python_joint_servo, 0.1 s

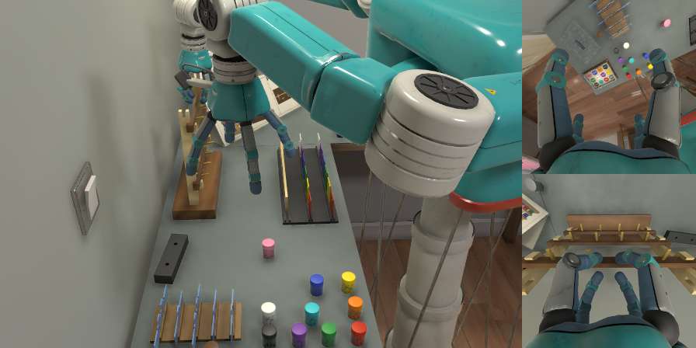R joints 47 83 -51 99 88 -82 -3, 434 -469 273, 4 -1 -100, 87 49 3, 30, tips 0 -21 123, 21 0 123, 0 22 123, -21 0 123. L joints 91 42 -62 93 -82 102 -19, 456 120 428, 0 0 -100, 1 -100 0, 126, tips 0 73 123, 73 0 123, 0 -73 123, -73 0 123. Torso joints 593. Base. Camera 593 751 812, -21 -82 -54, -96 27 -3
right.servo_j([0.827, 1.456, -0.884, 1.733, 1.539, -1.431, -0.046])
right.gripper.move(0.030)
right.move_thumb(0.000, -0.021, 0.123)
right.move_index(0.021, 0.000, 0.123)
right.move_middle(0.000, 0.022, 0.123)
right.move_ring(-0.021, 0.000, 0.123)
left.servo_j([1.583, 0.737, -1.086, 1.616, -1.423, 1.778, -0.327])
left.gripper.move(0.126)
left.move_thumb(0.000, 0.073, 0.123)
left.move_index(0.073, 0.000, 0.123)
left.move_middle(0.000, -0.073, 0.123)
left.move_ring(-0.073, 0.000, 0.123)
torso.move(0.593)
base.move(0.000, 0.000, 0.000)

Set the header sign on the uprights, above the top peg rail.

right.servo_j([0.830, 1.511, -0.853, 1.793, 1.577, -1.445, -0.027])
right.move_middle(0.000, 0.021, 0.123)
left.servo_j([1.583, 0.737, -1.086, 1.617, -1.423, 1.778, -0.326])
